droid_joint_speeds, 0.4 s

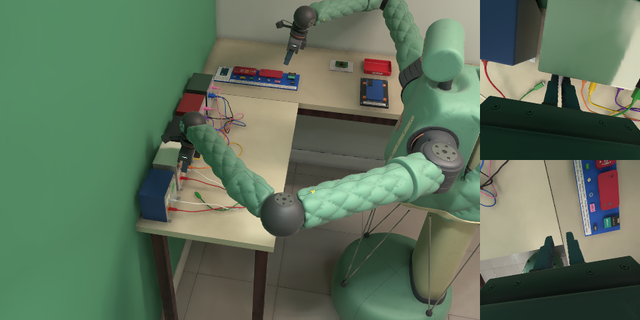R joints 129 81 -116 131 -90 86 -130, 588 -422 202, 26 0 -96, -2 -100 0, 23. L joints 97 39 -99 93 -94 78 -127, 888 176 93, 20 -1 -98, -3 -100 0, 8. Torso joints 539. Base. Camera 493 1458 1366, 11 -72 -68, -99 -16 1

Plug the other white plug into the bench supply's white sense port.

[-0.01, -0.01, 0.00, -0.01, 0.00, -0.01, 0.00, 0.79, -0.01, -0.04, 0.00, -0.09, 0.01, 0.00, -0.06, 1.00, 0.000, -0.001, 0.000, 0.001]
